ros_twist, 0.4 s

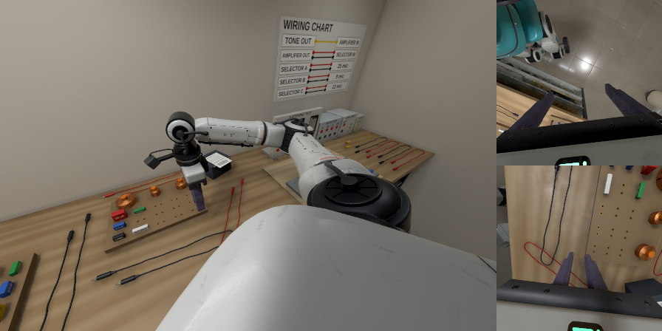R 415 -346 949, 1 0 -100, 82 -57 1, 29. L 270 330 1143, 0 0 -100, 0 100 0, 128. Base. Head -64 35. Camera 108 -79 1357, 36 -74 -57, -90 -44 0

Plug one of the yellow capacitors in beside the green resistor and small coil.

right_twist: {linear: {x: -0.185, y: -0.163, z: -0.001}, angular: {x: 0.00, y: 0.00, z: 0.00}}
right_gripper: {position: 0.029}
left_twist: {linear: {x: 0.000, y: 0.000, z: 0.000}, angular: {x: 0.00, y: 0.00, z: 0.00}}
left_gripper: {position: 0.128}
cmd_vel: {linear: {x: 0.000, y: 0.000}, angular: {z: 0.000}}
head: {pan: 0.00, tilt: 0.00}
